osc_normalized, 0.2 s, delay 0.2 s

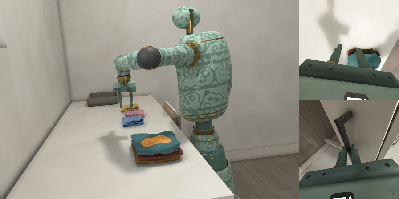R 225 -467 703, 80 -7 -60, 59 24 77, 14. L 369 316 980, 0 0 -100, -97 -23 0, 41. Base. Camera -66 1510 1282, 25 -94 -22, -97 -24 -6

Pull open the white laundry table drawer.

[-0.094, -0.045, 0.006, 0.000, 0.000, 0.000, 0.88, 0.000, 0.000, 0.000, 0.000, 0.000, 0.000, 0.25, 0.000, 0.000, 0.000]
